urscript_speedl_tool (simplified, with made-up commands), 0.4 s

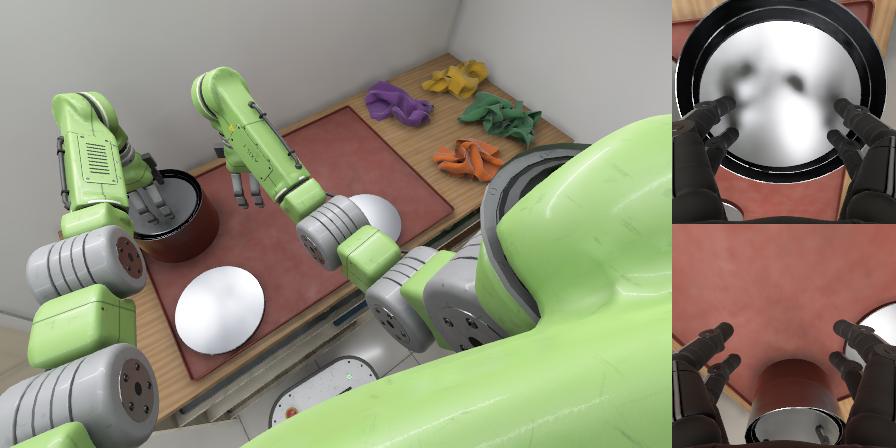R -197 612 461, 0 100 0, 6 0 -100, 97, tips 18 -57 146, 18 56 146, -18 57 147, -18 -56 147. L -434 633 430, 0 100 0, -46 0 89, 95, tips 18 56 147, 18 -55 146, -18 -57 147, -18 56 147. Base. Head -30 60. Camera 780, 0 87 50, 100 0 0

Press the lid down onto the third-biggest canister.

right: speedl(in_tool([0.000, 0.000, 0.000, 0.00, 0.00, 0.00]), a=5)
right: rq_move(59)
right: set_thumb([0.000, 0.000, 0.000])
right: set_index([0.000, 0.000, 0.000])
right: set_middle([0.000, 0.000, 0.000])
right: set_ring([0.000, 0.000, 0.000])
left: speedl(in_tool([0.009, -0.014, 0.005, 0.00, 0.00, 0.00]), a=5)
left: rq_move(58)
left: set_thumb([0.000, 0.000, 0.000])
left: set_index([0.000, 0.000, 0.000])
left: set_middle([0.000, 0.000, 0.000])
left: set_ring([0.000, 0.000, 0.000])
set_base([0.000, 0.000, 0.000])
set_head([0.00, 0.00])
